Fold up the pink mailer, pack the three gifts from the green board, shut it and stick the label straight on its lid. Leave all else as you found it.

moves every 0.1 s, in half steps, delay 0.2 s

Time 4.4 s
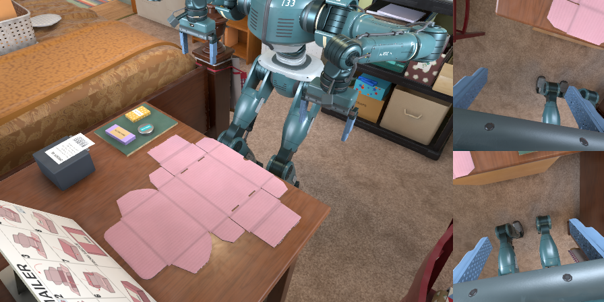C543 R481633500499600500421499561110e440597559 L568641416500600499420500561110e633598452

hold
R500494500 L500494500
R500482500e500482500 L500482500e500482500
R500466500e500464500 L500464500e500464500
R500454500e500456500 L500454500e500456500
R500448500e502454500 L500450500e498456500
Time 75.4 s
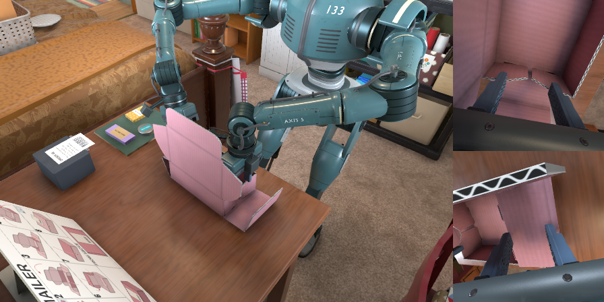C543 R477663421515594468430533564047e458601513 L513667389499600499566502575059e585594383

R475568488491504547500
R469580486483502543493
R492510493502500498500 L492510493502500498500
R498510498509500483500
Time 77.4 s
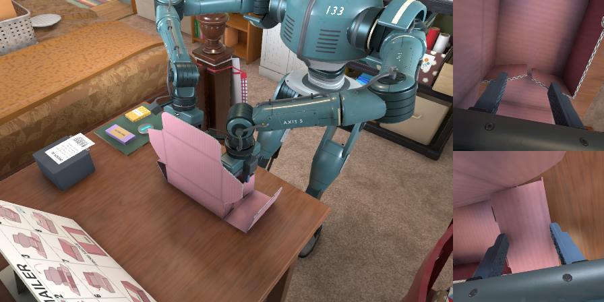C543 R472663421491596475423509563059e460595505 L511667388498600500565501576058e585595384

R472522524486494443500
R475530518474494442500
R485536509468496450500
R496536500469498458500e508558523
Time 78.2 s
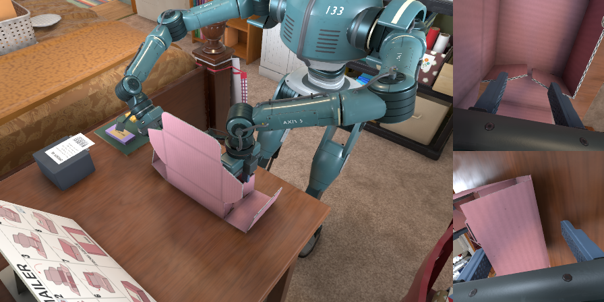C543 R463671428555572457445570545088e459615520 L511667388498600499565502576058e585595383

R498504498
R500504496
R507508488498500496500
R515508481496500494500
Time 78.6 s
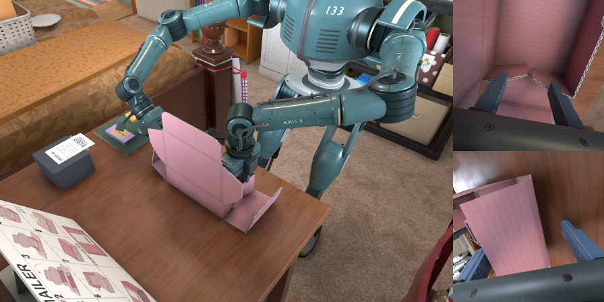C543 R463671428554572456444570545088e459615520 L511667388498600499565502576058e585595383

R518494479495500492500
R517476481493500489500
R515464481491502487500
R515462481489502485500
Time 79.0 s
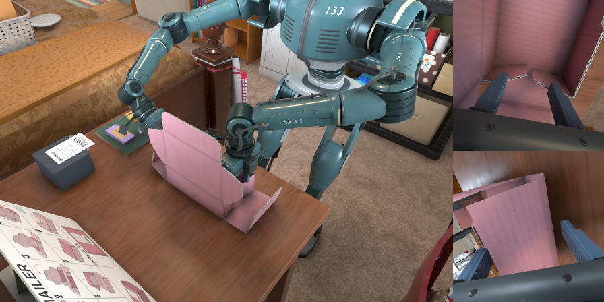C543 R467670425558567454448574542088e459617519 L511667388498600499565502576058e585595383

R520464479487500485500
R522470477487500483500
R522476477487500483500
R517486481489500485464
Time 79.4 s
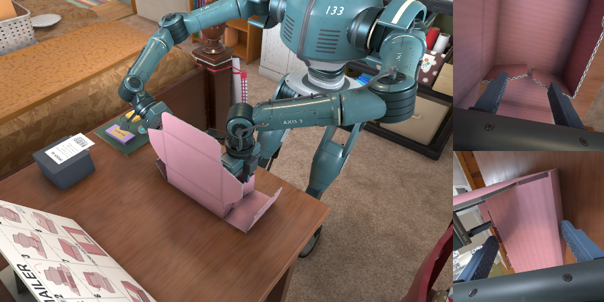C543 R471662421564556448457583535089e460618519 L511667388498600499565502576058e585595383

R509500489
R500510494
R496520498502500500500
R496524502504500504480e498496498
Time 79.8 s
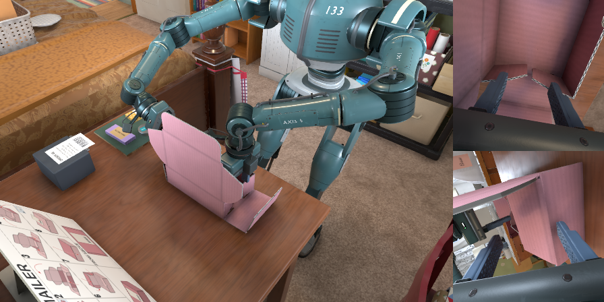C543 R474659418568547444463588530073e461621519 L511667388498600499565502576058e585595383

R498518500
hold
R498504496
R498504496504500502500
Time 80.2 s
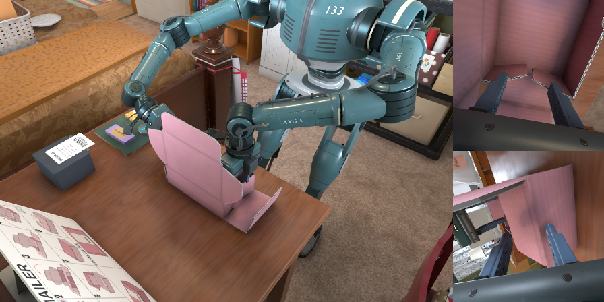C543 R474662419567550445462587531048e461621519 L511667388498600499565502576058e585595383

R502510494520498524500
R505516490537498547500
R505518486542504561500
R499522486537510565500e497420456
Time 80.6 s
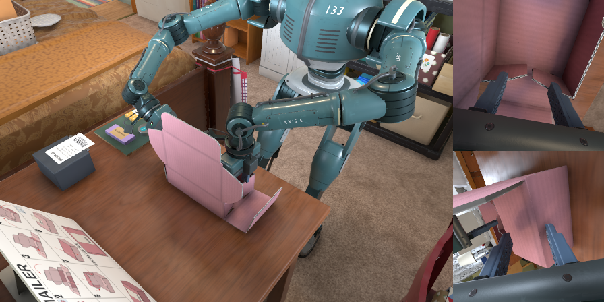C543 R474663419561563452451578540048e460618517 L511667388498600499564502576058e585595383

R495522486527512568500
R491522485521510570497
R489526487509510565500
R485532487500508558492
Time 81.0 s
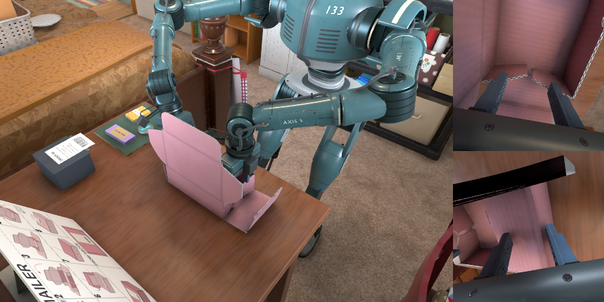C543 R475667416517593468426534559048e459601508 L511667388498600499564502576058e585595384

R481536489491504547500
R481538489483502541494
R481540491478502532496
R485536489474500522500e500526502
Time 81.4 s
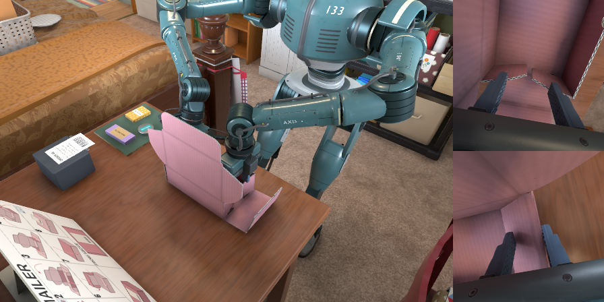C543 R472672414476591467422503563034e462595498 L511667388498600500564501576058e584595384

R488526495483500513500
R492512501494500504486
R490506503
R486504505502502500480
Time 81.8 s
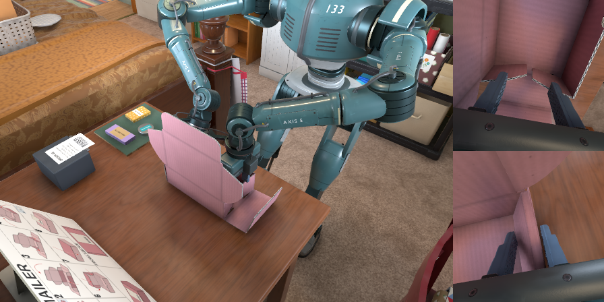C543 R470677413463581454422501563033e463599498 L511667388498600500564501577058e584595384

R485504507
R488506505504502502490
R494508500506500502494
R496506498504500502488
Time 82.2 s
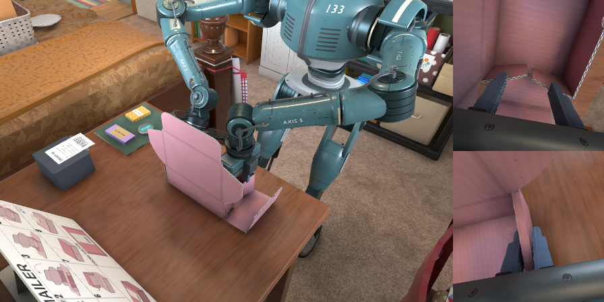C543 R469677415464581453422502563011e461599501 L511667388499600500564501577058e584595384

hold
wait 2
R498514498502502500497
R498522498
R498532496502500500500
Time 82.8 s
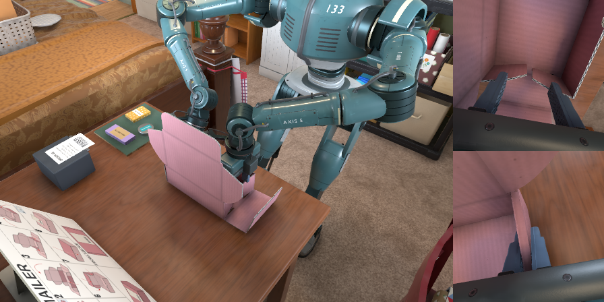C543 R469677415464581454422501562009e462599501 L511667388498600500564501577058e584595384

R496540494502500500506
R494544494
R494542494502502498510
R496538494502502498506
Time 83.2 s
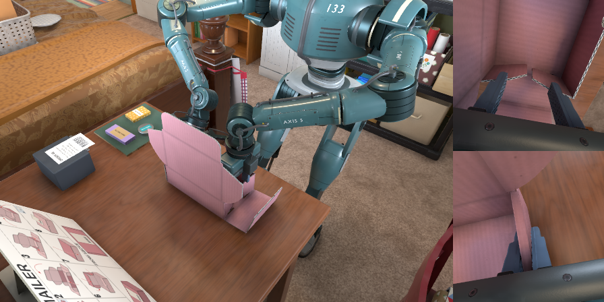C543 R469678414463581454422500562010e462600500 L511667388498600499564501577058e584595384

R494534494
hold
R495530492498500504500
R494518494
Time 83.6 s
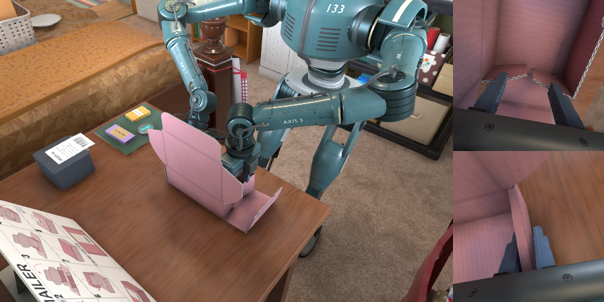C543 R469680415465582455422501563016e462600500 L511667388498600499564501577058e584595384

R496508498
R498500498e500496498
R500494498498502504497 L510546501
R500496498
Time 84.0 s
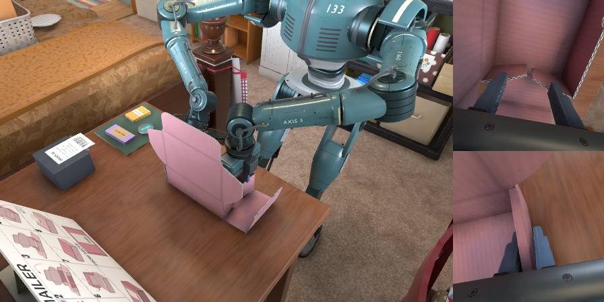C543 R469679415465582455422501562016e462600500 L511667388498600500564501577058e584595384

R498498496498500500497
R498502496
R498502496500500500497
hold
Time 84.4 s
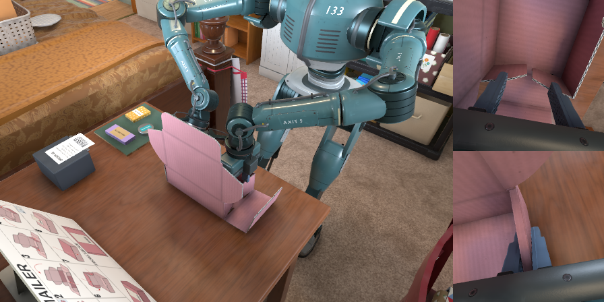C543 R469678415463581454422500563010e462599500 L511667388499600500564501577058e585595384

hold
hold
R498504496502500500495
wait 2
L510540503502498496509
L512506505
L518470505504492498500e517474493
L528442500510474507500
